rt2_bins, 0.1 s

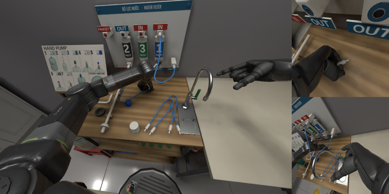R 525 -157 244, -28 81 -52, 95 15 -28, 72, tips 15 -12 123, 15 106 124, 6 44 74, -10 40 66, -21 39 60. L 636 170 5, 5 -36 -93, -48 -83 29, 4, tips 17 -32 106, 18 -58 108, 7 -44 74, -10 -40 66, -21 -39 59. Base. Head 18 39. Camera 176 25 481, 61 24 -75, 30 -95 -6

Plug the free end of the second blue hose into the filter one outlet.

0 128 128 128 128 128 128 65 128 128 128 128 128 128 128 128 128 128 128 128 128 128 128 128 128 130 127 129 128 255 128 128 127 129 128 126 128 128 128 128 128 128 128 128 128 128 128 128 128 128
